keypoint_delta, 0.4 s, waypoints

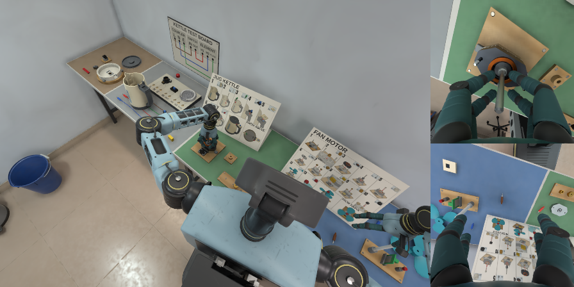R 574 750 152, -2 100 9, -89 -6 44, 112, tips 19 -66 131, 19 66 131, -19 66 131, -19 -66 131. L -17 940 631, -6 99 -9, 98 4 -19, 21, tips 19 18 131, 19 -19 131, -19 -17 130, -19 17 131. Base. Camera 1020, 2 83 56, 100 -2 0

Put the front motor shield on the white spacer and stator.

R500500500t500500500i500500500m500500500r500500500 L507419494555503491445498509t500527500i500474500m500472501r500528501 B500500500
